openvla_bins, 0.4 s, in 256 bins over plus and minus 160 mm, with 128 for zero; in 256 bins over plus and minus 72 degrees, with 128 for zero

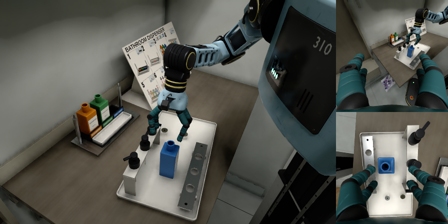R 0 57 689, -14 90 41, -95 -24 21, 68, tips 19 -42 131, 19 42 131, -19 42 131, -19 -41 131. L 30 179 209, -45 -25 86, 89 -18 42, 112, tips 19 66 131, 19 -66 131, -19 -66 131, -19 66 131. Base. Camera 1506, 5 -78 -63

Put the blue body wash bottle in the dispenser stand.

131 137 131 128 127 128 154 128 128 128 128 128 128 128 128 128 128 128 128 128 128 128 128 128 128 255 128 128 128 128 128 128 128 128 128 128 128 128 128 128 128
